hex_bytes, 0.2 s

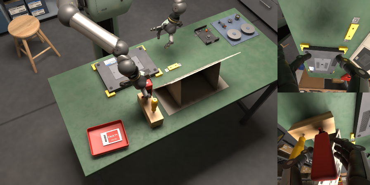R 53 1016 660, 42 90 10, -18 -2 98, 56, tips 0 -38 145, 23 35 146, 0 36 147, -23 36 147. L 151 1048 1022, -31 94 -16, 47 1 -88, 66, tips 0 42 141, 23 -103 129, 0 -41 143, -23 -103 129. Base. Camera 1183, 1 85 53, 100 -1 0

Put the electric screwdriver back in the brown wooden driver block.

7FC7FE7CF8008008008BB8007EF7F780081B80080081680080081A7F980080080080080080077E8008118218008008008007EA81A800800800800800800
